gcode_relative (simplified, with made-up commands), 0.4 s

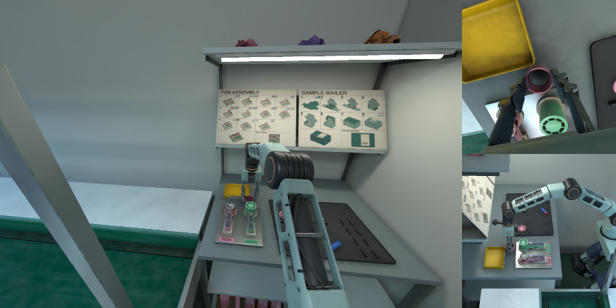R 667 13 46, 0 1 -100, -14 -99 -1, 50. Camera 12 132 605, 91 -3 -42, -3 -100 0

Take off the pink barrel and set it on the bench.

G91 G1 X-0.3 Y0.0 Z-8.8 A0.0 B0.0 C0.0 S65.7
